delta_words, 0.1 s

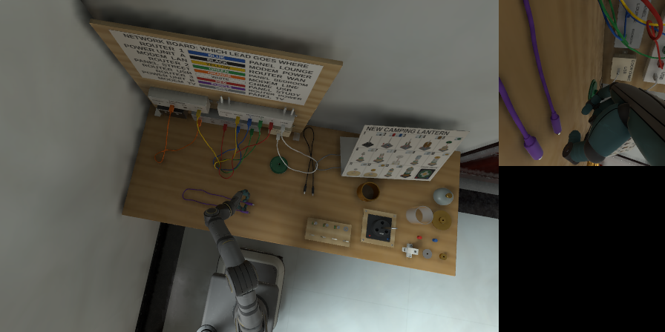R 12 1319 93, 67 72 -17, 25 0 97, 17, tips 14 19 91, 14 60 92, 5 37 62. Base. Camera 1356, 1 98 19, 100 -1 0

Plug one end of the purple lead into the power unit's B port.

R right 4 down 18 cw 1 close 8t501507498i501493497m500500498
